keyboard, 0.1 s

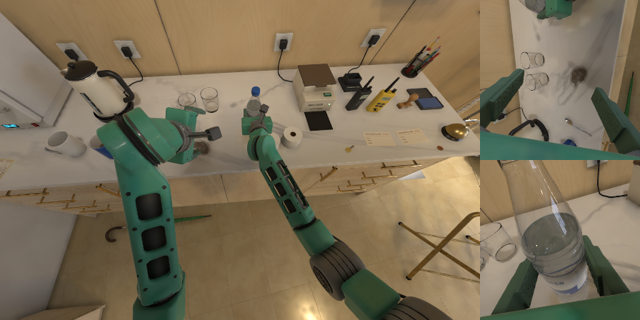R 55 548 506, -6 31 95, 100 0 7, 57. L -118 394 282, 11 77 63, -17 64 -75, 104. Base. Camera 653, 0 90 45, 100 0 0

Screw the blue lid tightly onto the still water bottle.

R> d10 w19 x6
